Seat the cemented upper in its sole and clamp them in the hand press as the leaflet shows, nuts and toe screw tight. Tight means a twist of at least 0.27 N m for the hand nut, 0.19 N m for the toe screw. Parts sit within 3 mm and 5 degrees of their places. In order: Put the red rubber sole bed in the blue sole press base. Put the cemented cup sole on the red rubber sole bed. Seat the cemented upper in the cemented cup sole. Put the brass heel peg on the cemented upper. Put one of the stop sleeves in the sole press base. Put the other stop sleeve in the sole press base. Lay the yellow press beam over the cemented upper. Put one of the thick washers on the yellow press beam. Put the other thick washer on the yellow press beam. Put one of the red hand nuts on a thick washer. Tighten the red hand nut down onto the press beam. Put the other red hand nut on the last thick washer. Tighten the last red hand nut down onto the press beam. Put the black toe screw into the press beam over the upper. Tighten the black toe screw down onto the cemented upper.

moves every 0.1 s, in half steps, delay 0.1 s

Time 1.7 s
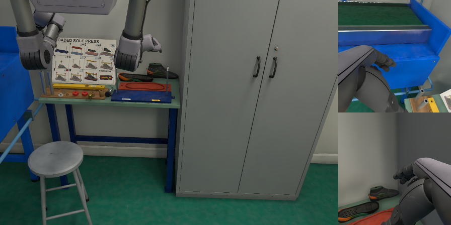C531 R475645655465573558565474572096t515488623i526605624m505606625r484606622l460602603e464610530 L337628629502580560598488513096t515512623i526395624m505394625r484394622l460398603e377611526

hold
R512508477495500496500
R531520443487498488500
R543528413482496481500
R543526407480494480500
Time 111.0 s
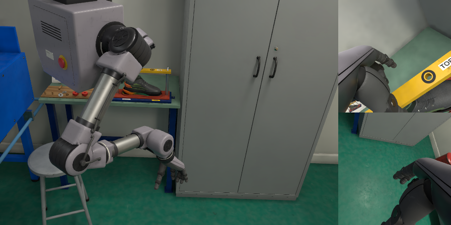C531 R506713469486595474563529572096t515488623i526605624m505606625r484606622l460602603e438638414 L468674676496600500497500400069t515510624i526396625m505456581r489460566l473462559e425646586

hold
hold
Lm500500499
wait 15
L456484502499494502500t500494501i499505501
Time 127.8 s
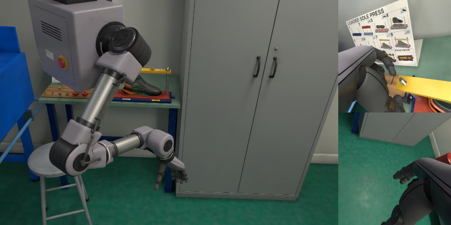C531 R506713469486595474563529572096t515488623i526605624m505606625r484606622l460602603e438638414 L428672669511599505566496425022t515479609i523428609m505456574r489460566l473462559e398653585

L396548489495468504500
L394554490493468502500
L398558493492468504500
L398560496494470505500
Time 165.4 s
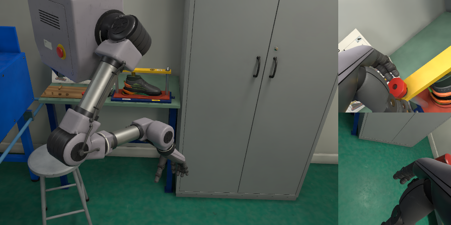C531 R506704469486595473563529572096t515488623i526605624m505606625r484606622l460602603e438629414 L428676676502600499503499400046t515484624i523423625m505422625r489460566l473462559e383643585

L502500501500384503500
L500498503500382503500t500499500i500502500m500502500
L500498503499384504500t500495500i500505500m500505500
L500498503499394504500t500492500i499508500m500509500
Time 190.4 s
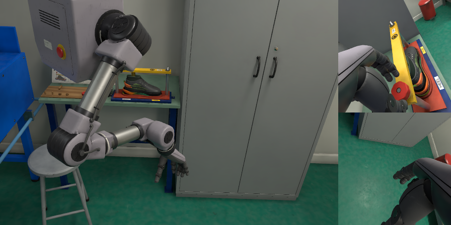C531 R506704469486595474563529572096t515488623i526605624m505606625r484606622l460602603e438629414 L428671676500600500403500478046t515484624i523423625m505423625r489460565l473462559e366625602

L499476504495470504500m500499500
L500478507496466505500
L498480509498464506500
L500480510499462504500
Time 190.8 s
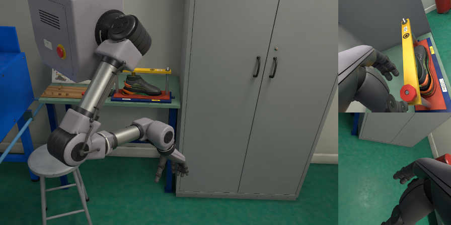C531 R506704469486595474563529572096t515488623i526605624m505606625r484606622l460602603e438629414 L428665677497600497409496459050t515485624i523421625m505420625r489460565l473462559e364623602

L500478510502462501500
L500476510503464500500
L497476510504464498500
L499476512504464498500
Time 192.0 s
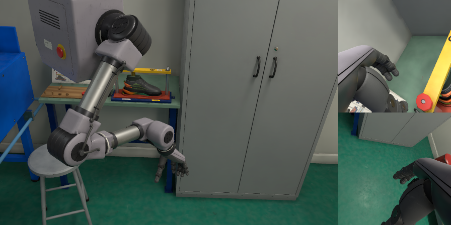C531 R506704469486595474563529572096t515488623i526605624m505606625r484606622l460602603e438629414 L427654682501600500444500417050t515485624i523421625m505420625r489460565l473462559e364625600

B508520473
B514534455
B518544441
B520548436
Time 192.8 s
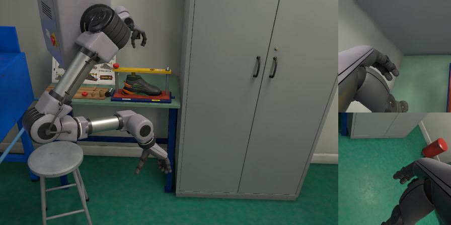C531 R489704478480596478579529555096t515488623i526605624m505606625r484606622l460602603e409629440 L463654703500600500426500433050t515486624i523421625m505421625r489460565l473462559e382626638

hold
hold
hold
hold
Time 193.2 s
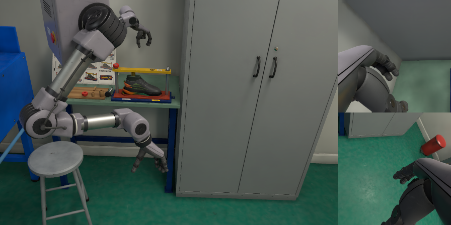C531 R487704478480595478580529552096t515488623i526605624m505606625r484606622l460602603e406629444 L468654704500600500424500435050t515486624i523421625m505421625r489460565l473462559e384626643

hold
hold
L465524503498486506500
L430548507493472512500
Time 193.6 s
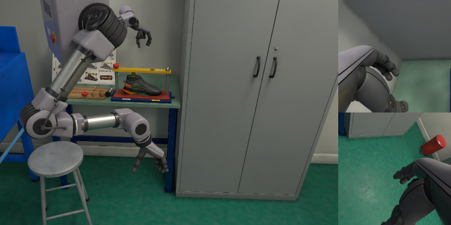C531 R487704479480595478580529552096t515488623i526605624m505606625r484606622l460602603e406629444 L467654705500600500424500435050t515486624i523421625m505421625r489460565l473462559e384625643

L408562506494464515500
L413554502495464514500
L415552496496462512500
L416550495497462510500
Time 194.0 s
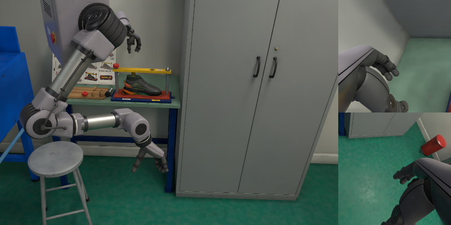C531 R487704479480595478580529552096t515488623i526605624m505606625r484606622l460602603e406629444 L449666705491599494443490418050t515486624i523421625m505421625r489460565l473462559e373623642

L417550490498462509500
L418548489500460510500
L419546484501460508500
L424544481502462504500
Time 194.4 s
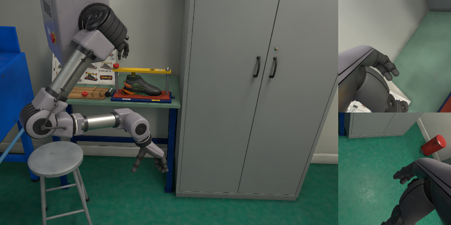C531 R487704479480595478580529552096t515488623i526605624m505606625r484606622l460602603e406629444 L432676703487599490469487406050t515486624i523421625m505421625r489460565l473462559e362618640

L424544478503462502500
L425544476504462501500
L430544473504462501500
L432542471506462499500
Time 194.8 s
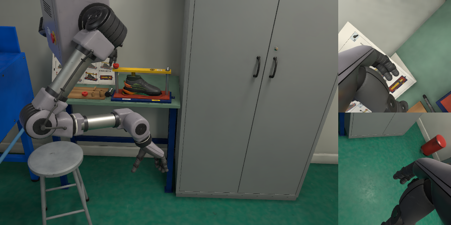C531 R487704479480595478580529552096t515488623i526605624m505606625r484606622l460602603e406629444 L417685698489599490495489401050t515486624i523421625m505421625r489460565l473462559e353613637

L431542465507460498500
L429542464507460498500
L433542462507462498500
L435544461508462496500
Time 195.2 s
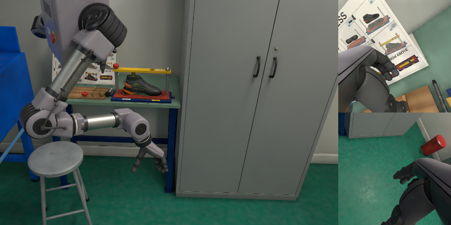C531 R487704479480595478580529552096t515488623i526605624m505606625r484606622l460602603e406629444 L403693691493599492523494403050t515486624i523421625m505421625r489460565l473462559e347612632

L435544456508462496500
L436544452508462496500
L440546447508460496500
L445550443506462495500
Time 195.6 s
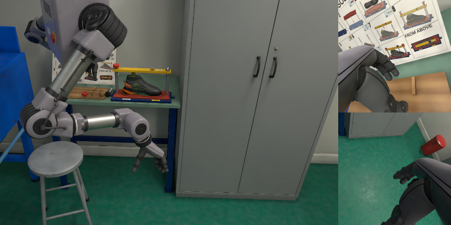C531 R487704479480595478580529552096t515488623i526605624m505606625r484606622l460602603e406629444 L390702682497600497548498412050t515486624i523421625m505421625r489460565l473462559e342616623

L448554436505460496500
L455552436504464498500
L474536455503476500500
hold
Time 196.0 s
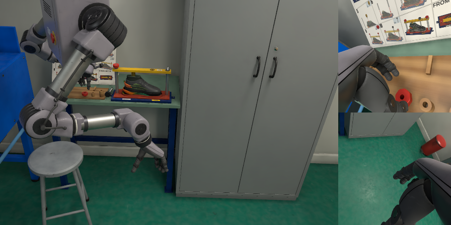C531 R487704479480595478580529552096t515488623i526605624m505606625r484606622l460602603e406629444 L380713670500600500569500428050t515486624i523421625m505421625r489460565l473462559e340624609

L500500500
L500498503
L500502500
L500516500
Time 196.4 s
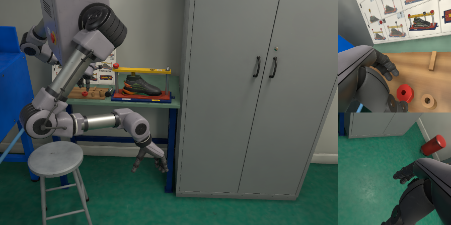C531 R487704479480595478580529552096t515488623i526605624m505606625r484606622l460602603e406629444 L380713669500600501570500429050t515486624i523421625m505421625r489460565l473462559e340626606

L500528503497500500500
L500532503
L499528502
L499524502
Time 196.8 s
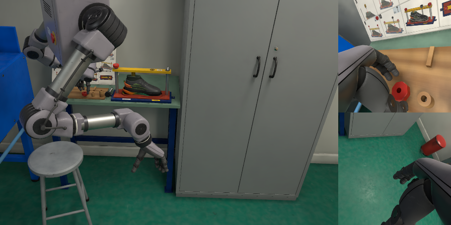C531 R487704479480595478580529552096t515488623i526605624m505606625r484606622l460602603e406629444 L380719669500600499570500429050t515486624i523421625m505421625r489460565l473462559e343630604

L500522500
hold
L500504500
hold
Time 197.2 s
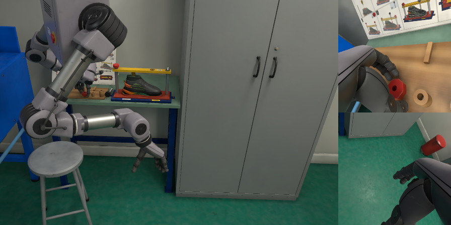C531 R487704479480595478580529552096t515488623i526605624m505606625r484606622l460602603e406629444 L380722669500600499570500429050t515486624i523421625m505421625r489460565l473462559e346633602

Lt500496500i500503500m500503500
Lt500493500i499507500m500507500
Lt500490500i499510500m500510500
Lt500493500i500504500
Lt501491499i500504499m500504499
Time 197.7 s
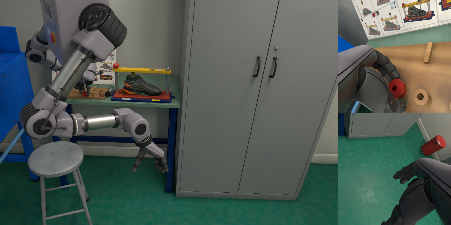C531 R487704479480595478580529552096t515488623i526605624m505606625r484606622l460602603e406629444 L380722669500600499570500429037t515480624i523427625m505427625r489460565l473462559e346633602

Lt502479494i499510497m500509496r500500497l500500498
Lt504466487i499517495m500516493
Lt503466486i499518495m500518493r500500497l500500497
Lt502473491i499515497m500516495r500500497
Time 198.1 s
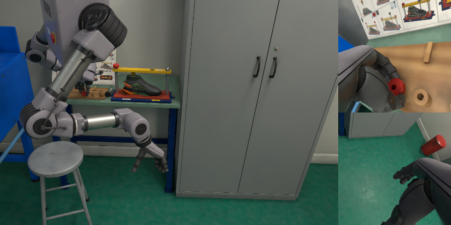C531 R487704479480595478580529552096t515488623i526605624m505606625r484606622l460602603e406629444 L380722669500600499570500429028t515473623i522431625m505429624r489460563l473462558e346633602

L500498500t502477493i499513497m500514496l500500498
L500490500t503479493i499512497r500500497l500500498
L500480500t503481494i499509497m500512496r500499497l500500498
L499472502t503483496i499508498m500510497l500499498
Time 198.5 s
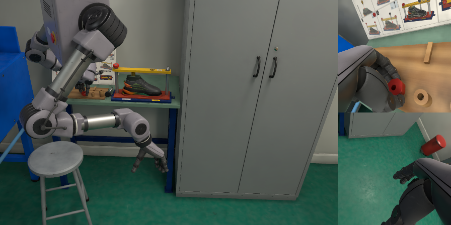C531 R487704479480595478580529552096t515488623i526605624m505606625r484606622l460602603e406629444 L380722669500600499570500429028t514474624i522432625m505430625r489460560l473462555e346632603

L499470502t503485496i499507498m500509497r500499497l500499498
L500476500r500499498l500499498
Lt502485496i500506498m500508497l500499498
Lr500499499
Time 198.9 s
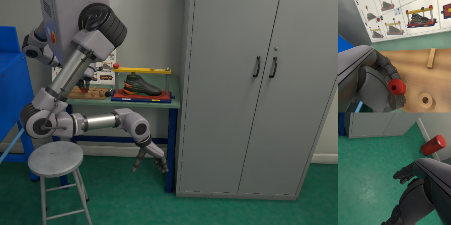C531 R487704479480595478580529552096t515488623i526605624m505606625r484606622l460602603e406629444 L380716670500600500570500429029t515474624i522432625m505430625r488458557l473461552e342628605

Lt501484496i499508498m500509497l500499499
Lt501482495m500510497
L512488484498506499500t502481494i499509498
L535464454496516499500
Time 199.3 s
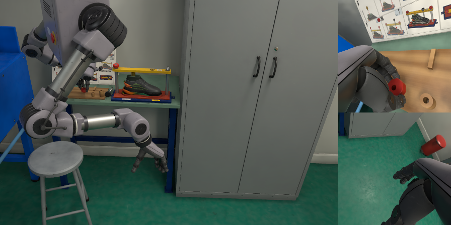C531 R487704479480595478580529552096t515488623i526605624m505606625r484606622l460602603e406629444 L380716669500600499570500429029t515474624i522432625m505430625r488457556l472460551e342628606

L557444435493522500500t502481495m500511496
L568438436494522498500t502478494i499511498m500512496
L574438448494522495500t503475492i499512497m500514495
L583438457494524495500t503473490i499513496m500515494
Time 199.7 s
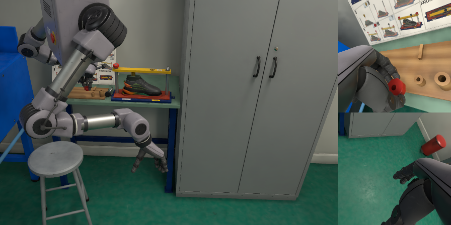C531 R487704479480595478580529552096t515488623i526605624m505606625r484606622l460602603e406629444 L389706659500600496561497421028t515474624i522432625m505430625r488457556l472460551e339627601

L590440467493524492500t503475492m500514495
L594442478493524492500t503476492i499511497m500513495
L596444490496524492500
L601448496496526492500t503480494i499509498m500511496
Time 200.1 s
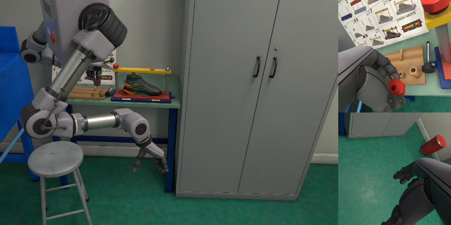C531 R487704479480595478580529552096t515488623i526605624m505606625r484606622l460602603e406629444 L407694651504600492547491412028t514474624i522432625m505430625r488457556l472460551e344633596

L603454503496526492500t502485496i500507498m500509497
L606456510496528492500t502487497i500506499m500508498
L605458514497528490500
L605460517499530492500
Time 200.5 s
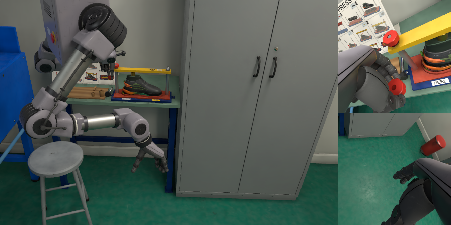C531 R487704479480595478580529552096t515488623i526605624m505606625r484606622l460602603e406629444 L428684652507599488529486405029t515474624i522432625m505430625r488457556l472460551e360644594

L604462518499532492500
L607464521500534493500
L608464524502534494500
L605468524502534494500
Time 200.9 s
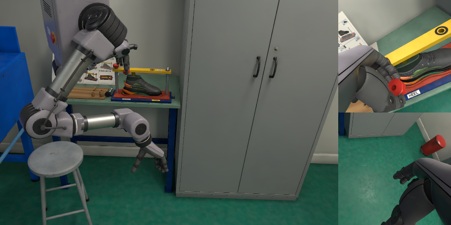C531 R487704479480595478580529552096t515488623i526605624m505606625r484606622l460602603e406629444 L450676655510598485506485401029t515475624i522432625m505430625r488457556l472460551e381652596

L604468526504536495500
L601470526505538496500t502485496m500508497
L596474525508538496500t502483496i500508498m500509497
L595476527508538496500t502481494i499509497m500510496
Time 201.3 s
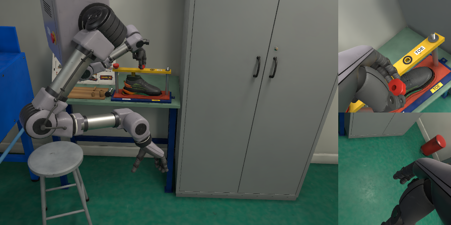C531 R487704479480595478580529552096t515488623i526605624m505606625r484606622l460602603e406629444 L471670661508598485480487403029t515475624i522432625m505430625r488457556l472460551e402653600

L591482526508536499500t502479494i499510497m500511496
L588486529510538500500
L580496527512536501500t502477493i499510497m500512496
L567502528512534501500
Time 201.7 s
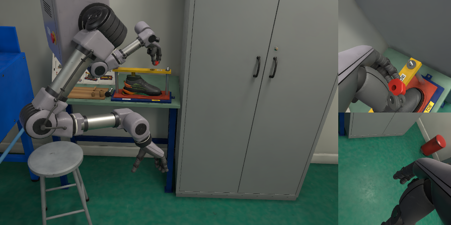C531 R487704479480595478580529552096t515488623i526605624m505606625r484606622l460602603e406629444 L490666666505599489454492411028t515474624i522432625m505430625r488457556l472460551e418650604

L556508525512530501500
L545512524512526501500
L534518518509522502500
L527522518509518502500
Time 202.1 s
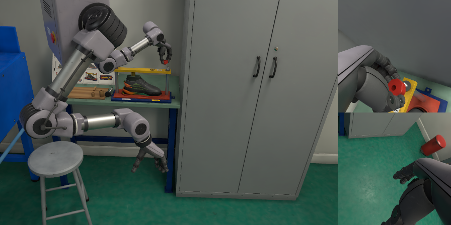C531 R487704479480595478580529552096t515488623i526605624m505606625r484606622l460602603e406629444 L502667672502600495436498423028t514474624i522433625m505430625r488457556l472460551e427646607

L519516514506514502500
L510508507504506501500
Lt503481495i500508498m500510497
Lt503486497i500505499m500508498
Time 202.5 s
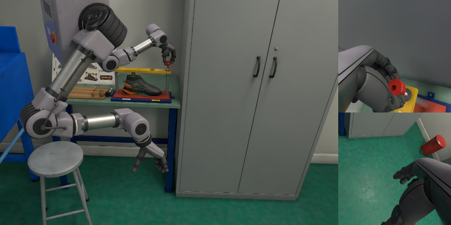C531 R487704479480595478580529552096t515488623i526605624m505606625r484606622l460602603e406629444 L506670675500600500429500430028t514474624i522433625m505430625r488457556l472460551e429645609

hold
L500502500t502485496m500508497
L500504500
L498508499
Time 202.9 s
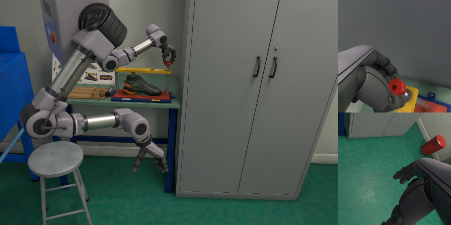C531 R487704479480595478580529552096t515488623i526605624m505606625r484606622l460602603e406629444 L506670675500600500429500430029t515475624i522432625m505430625r488457556l472460551e429645608

L498508499
L498512499
L500516500i500507498
L500520500
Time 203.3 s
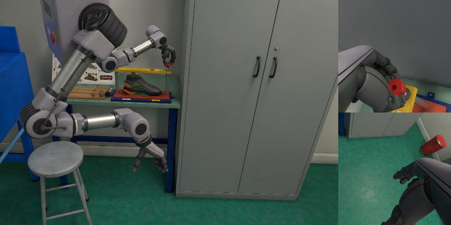C531 R487704479480595478580529552096t515488623i526605624m505606625r484606622l460602603e406629444 L506672675500600500429500430029t515474624i522432625m505430625r488457556l472460551e429645608

L500522500
L500518500t501484495m500509497
Lt501483495
Lt501481495i500508498m500510497
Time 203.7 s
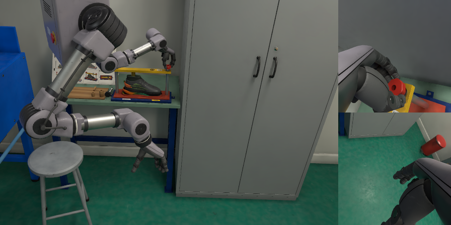C531 R487704479480595478580529552096t515488623i526605624m505606625r484606622l460602603e406629444 L506675675500600500429500430028t515475624i522432625m505430625r488457556l472460551e428646607

Lt502475492i499511497m500512496
Lt502471490i499513497m500514495
hold
L499504502t503472491i499512497
L498504503500522500500t503474492i499511497m500513496
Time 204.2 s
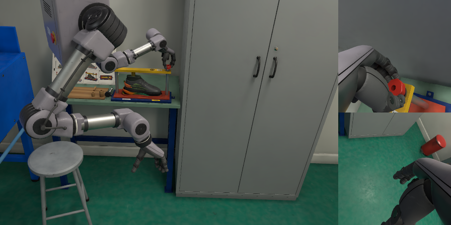C531 R487704479480595478580529552096t515488623i526605624m505606625r484606622l460602603e406629444 L506675675500600500429500429027t514474624i522433625m505431625r488457556l472460551e428646607

L498504503499562502500t503477492i499509497m500511496
L496504502499592502500t502479494i500508498m500510497
L496504502500602500500t501481494i500506498m500508497
L498504503500606500500t501481495m500508498
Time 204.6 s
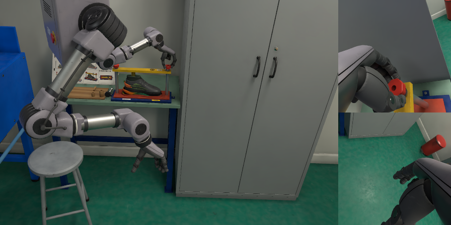C531 R487704479480595478580529552096t515488623i526605624m505606625r484606622l460602603e406629444 L506676675499600500406499467028t515475624i522433625m505431624r488457556l472460551e425644614

L498504503498606499500
L499504504498606499500t500479494i500508498m500509497
L499504504498604499500t500477493i500509498m500510497
L500504503498594499500t500476493
